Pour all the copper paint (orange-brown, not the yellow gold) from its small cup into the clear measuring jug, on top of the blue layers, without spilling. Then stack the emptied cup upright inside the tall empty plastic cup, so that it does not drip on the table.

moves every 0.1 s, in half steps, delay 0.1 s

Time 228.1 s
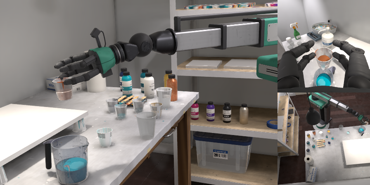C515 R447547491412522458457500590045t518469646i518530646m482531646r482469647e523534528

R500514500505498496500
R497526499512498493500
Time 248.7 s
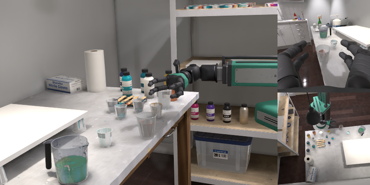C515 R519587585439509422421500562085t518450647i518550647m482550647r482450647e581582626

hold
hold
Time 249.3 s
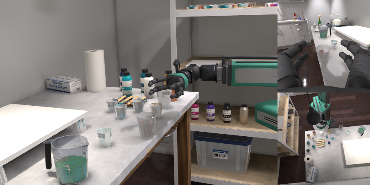C515 R519587585439509422421500562085t518450647i518550647m482550647r482450647e581582626

hold
hold
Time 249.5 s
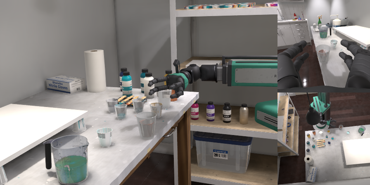C515 R519587585439509422421500562085t518450647i518550647m482550647r482450647e581582626

hold
hold
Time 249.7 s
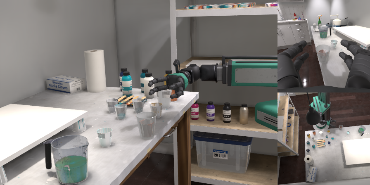C515 R519587585439509422421500562085t518450647i518550647m482550647r482450647e581582626

done
